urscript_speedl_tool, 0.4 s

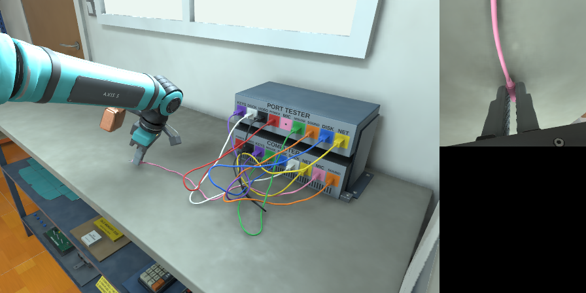R -237 439 754, -41 91 9, -21 0 -98, 9. Base. Camera 465, 1 46 89, 100 -1 0

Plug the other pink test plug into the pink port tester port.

speedl(in_tool([-0.029, -0.001, -0.060, 0.00, 0.00, 0.00]), a=5)
rq_move(255)
set_base([0.000, 0.000, 0.000])
